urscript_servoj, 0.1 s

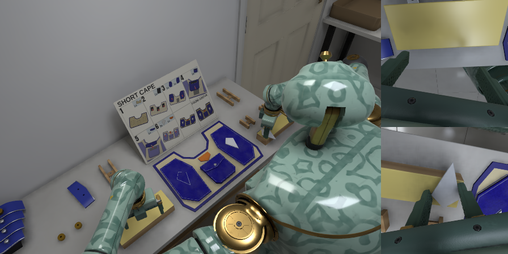R joints 89 65 -99 129 103 -94 72, 373 -267 858, 0 0 -100, -39 92 0, 43. L joints 99 81 -98 128 116 -101 62, 371 357 915, -1 0 -100, -27 -96 0, 110. Torso joints 285. Base. Camera -51 420 1746, 56 -38 -74, -63 -78 -8
servoj([1.5592, 1.1321, -1.7350, 2.2581, 1.7951, -1.6439, 1.2511]) # right
rq_move(155) # right
servoj([1.7357, 1.4150, -1.7166, 2.2258, 2.0322, -1.7625, 1.0828]) # left
rq_move(0) # left
set_torso([0.285])
set_base([0.000, 0.000, 0.0000])

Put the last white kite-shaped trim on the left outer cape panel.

servoj([1.6072, 1.0187, -1.7280, 2.2488, 1.8632, -1.6923, 1.3660]) # right
rq_move(166) # right
servoj([1.7347, 1.4143, -1.7169, 2.2226, 2.0317, -1.7609, 1.0795]) # left
set_base([0.000, 0.000, 0.0002])
